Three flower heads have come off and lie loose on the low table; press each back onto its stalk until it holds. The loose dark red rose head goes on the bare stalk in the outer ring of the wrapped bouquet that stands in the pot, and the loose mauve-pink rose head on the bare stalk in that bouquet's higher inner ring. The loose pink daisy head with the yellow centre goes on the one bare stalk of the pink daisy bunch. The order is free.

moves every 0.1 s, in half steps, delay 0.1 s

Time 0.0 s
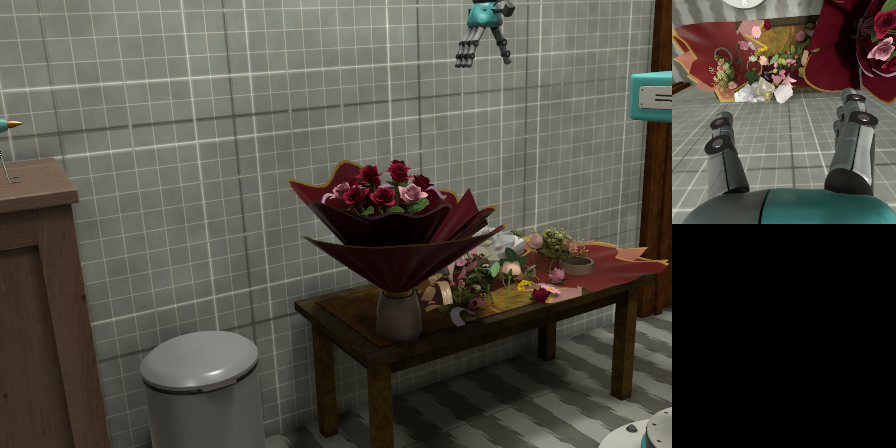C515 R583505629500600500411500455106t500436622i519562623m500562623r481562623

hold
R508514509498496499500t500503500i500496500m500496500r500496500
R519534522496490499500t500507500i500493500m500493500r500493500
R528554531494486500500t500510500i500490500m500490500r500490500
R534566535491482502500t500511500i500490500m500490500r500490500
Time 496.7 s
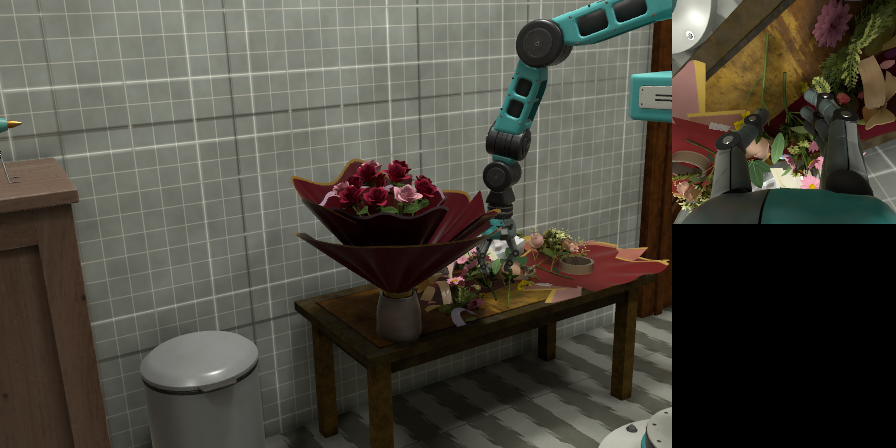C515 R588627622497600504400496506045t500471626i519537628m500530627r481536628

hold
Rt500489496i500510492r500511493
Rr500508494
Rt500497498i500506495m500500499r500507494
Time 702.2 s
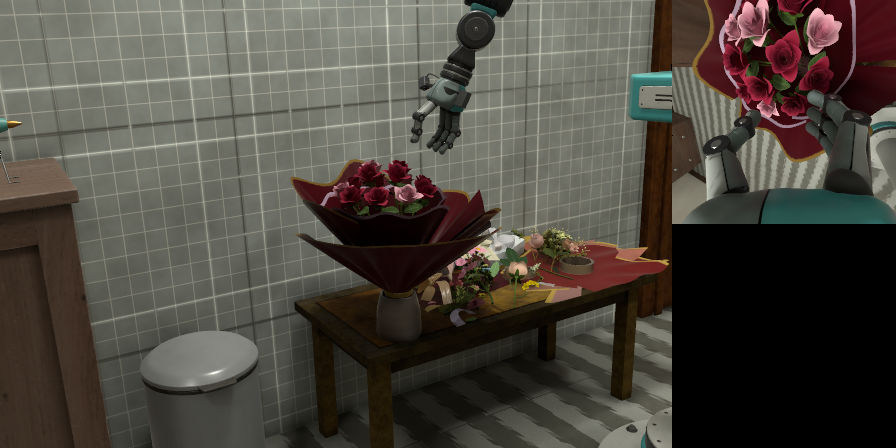C515 R540541572458591498569534563048t500468622i519530623m500531624r481531623

R473476507549412498500
R471484508549408496500
R466490509550406494500
R464492508550404494500
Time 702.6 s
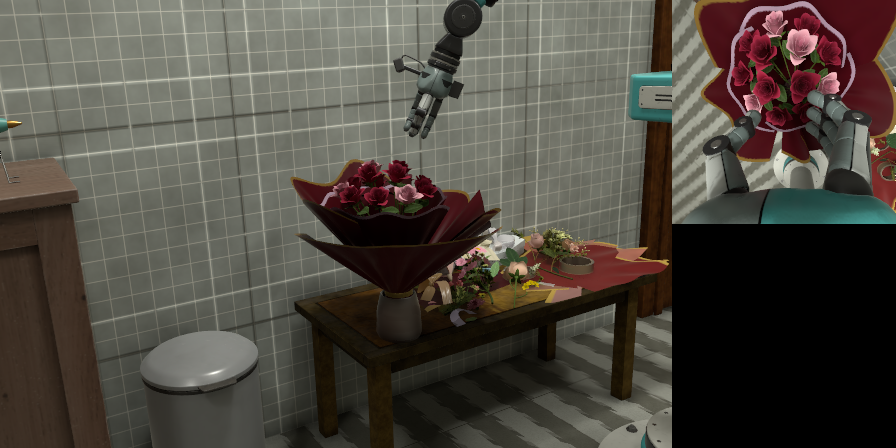C515 R534535574459591503512502599048t500468622i519530623m500531624r481531623

R464496508550404492500
R464498510548404491500
R464502510547406489500
R464506510547408489500
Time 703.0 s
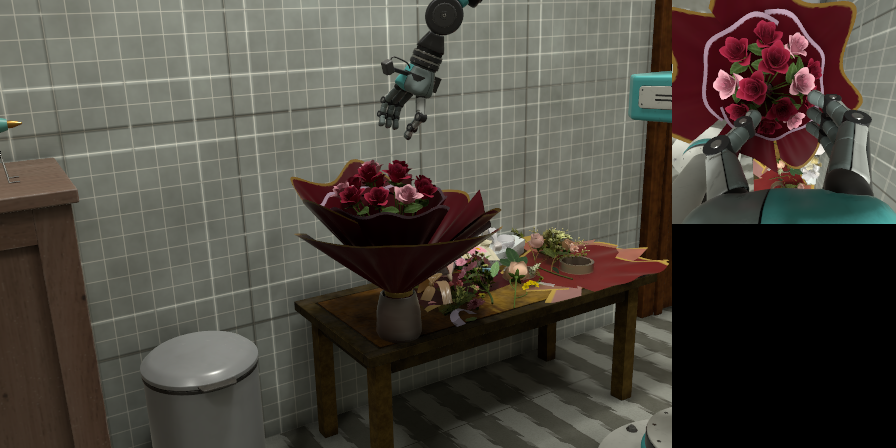C515 R526534576460591508442469576048t500468622i519530623m500531624r481531623

R464510510545410488500
R466514511543414488500
R466518511541420487500
R468520509537426488500
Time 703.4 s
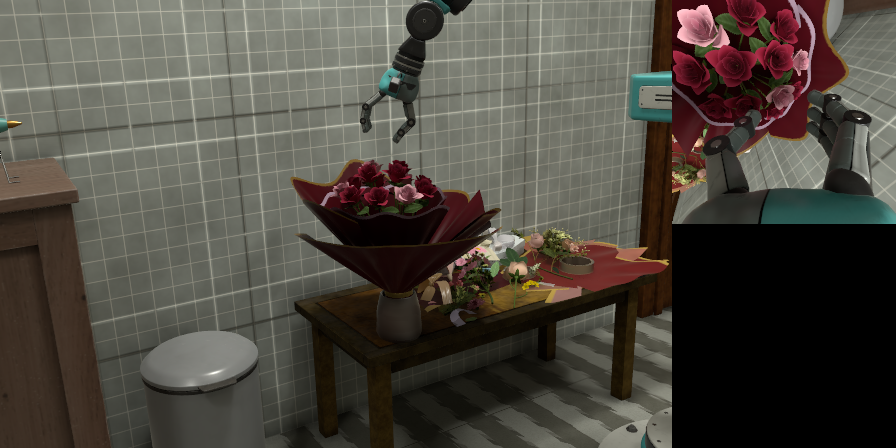C515 R518536578462592513408461508048t500468622i519530623m500531624r481531623

R470522510532430489500
R470524510529438488500
R472526511524452490500
R477524508516468494500
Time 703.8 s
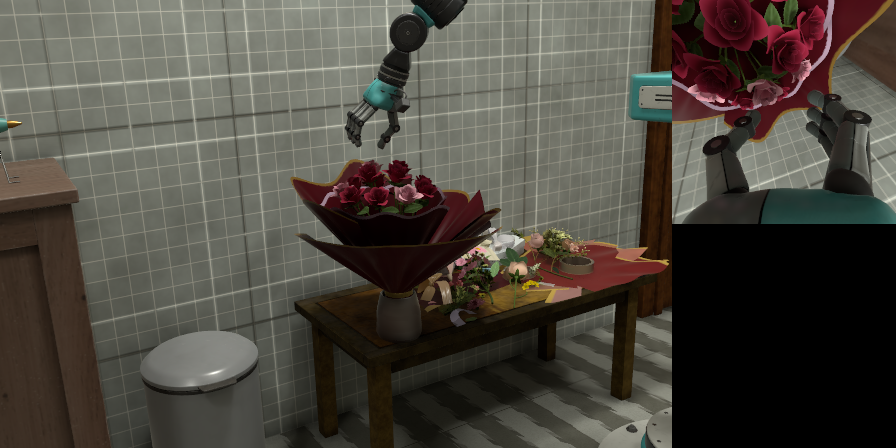C515 R511541580463592516416475452048t500468622i519530623m500531624r481531623

R486514504509482498500
hold
R500500500500500500500
hold
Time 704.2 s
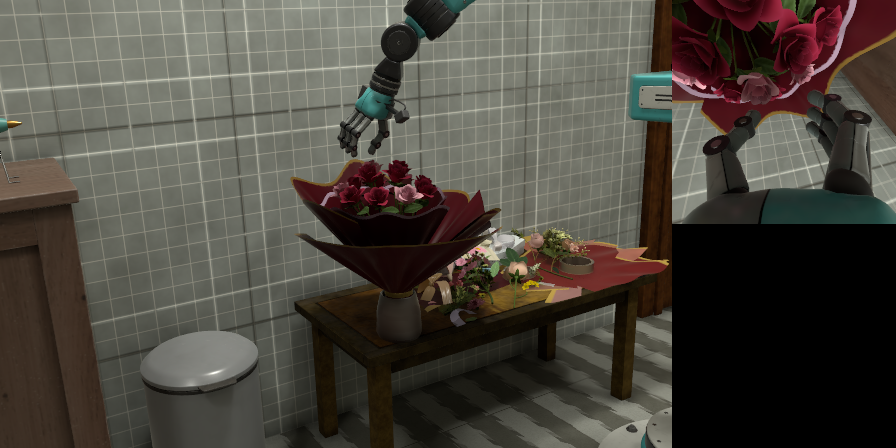C515 R507544581463591517424481437048t500468622i519530623m500531624r481531623

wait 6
R499500496
R498500491
R500504487
R500510487
